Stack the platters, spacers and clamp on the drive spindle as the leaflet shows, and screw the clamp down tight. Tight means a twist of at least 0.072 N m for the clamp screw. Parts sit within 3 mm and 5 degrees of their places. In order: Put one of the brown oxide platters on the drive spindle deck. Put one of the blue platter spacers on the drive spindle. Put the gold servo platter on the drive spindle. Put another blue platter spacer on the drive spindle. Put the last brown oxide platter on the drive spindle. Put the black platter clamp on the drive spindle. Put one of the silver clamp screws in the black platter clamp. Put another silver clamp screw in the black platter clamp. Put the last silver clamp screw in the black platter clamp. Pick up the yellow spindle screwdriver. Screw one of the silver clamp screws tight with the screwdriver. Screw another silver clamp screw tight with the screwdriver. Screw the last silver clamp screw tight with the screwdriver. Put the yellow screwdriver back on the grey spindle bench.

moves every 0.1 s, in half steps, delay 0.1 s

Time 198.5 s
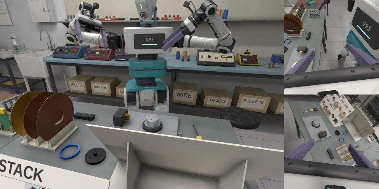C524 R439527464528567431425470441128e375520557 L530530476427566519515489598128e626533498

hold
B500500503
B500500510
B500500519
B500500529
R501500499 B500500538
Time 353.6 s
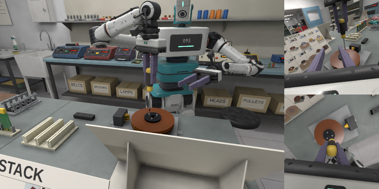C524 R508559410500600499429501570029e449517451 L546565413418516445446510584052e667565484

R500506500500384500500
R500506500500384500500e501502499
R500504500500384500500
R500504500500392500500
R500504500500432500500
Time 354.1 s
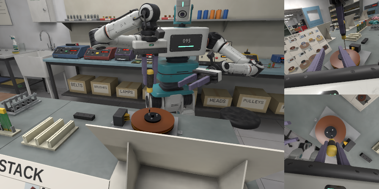C524 R508561410501600500406501467029e449519450 L546565413418516445446510584052e667565484

R500502500500476500500
hold
hold
R497502500500484500500
R496504501500470500500
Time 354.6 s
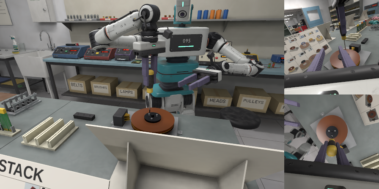C524 R508561410501600500420501440029e449520450 L546565413418516445446510584052e667565484

R497506503500478500500
R500504503500500500500
R501504501500548500500
R501506501500590500500e494496506
R501506501500606500500
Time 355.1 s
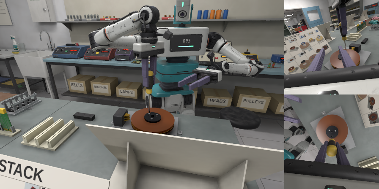C524 R508563411501600500419501441029e448521451 L546565413418516445446510584052e667565484

R503504500501610499500
R503504500501612499500e503492500
R503504500501610499500
R503504500501610499500
R504502499501610499500
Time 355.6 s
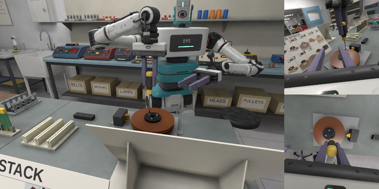C524 R508563411501600499408501540029e448519451 L546565413418516445446510584052e667565484

R504502499501610499500e499494501
R503504497500612500500
R503504497499612499500
R500502497500610497500e500490503
R500502497500610497500
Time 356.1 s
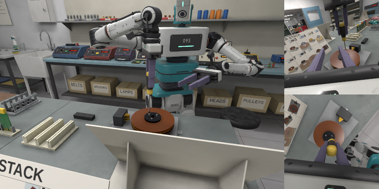C524 R508563410499600499491501600029e449518451 L546565413418516445446510584052e667565484

R500504497499612499500
R500502497500610500500
R499502496499610499500
R497504497499612499500e498490504
R497504497499612499500
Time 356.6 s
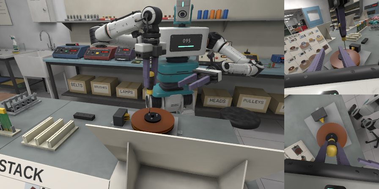C524 R508563410499600500583501556029e449516451 L546565413418516445446510584052e667565484

R497504497500610500500
R499502499500610500500
R497502500499612501500
R497502500499612501500e497490506
R497502500500610500500
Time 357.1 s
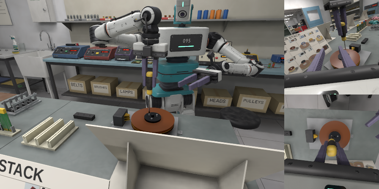C524 R508563410499600501589501454029e449515451 L546565413418516445446510584052e667565484

R496504501500610500500
R497502503500610500500
R499502501500604500500
R499502501501564501500e498492504
hold
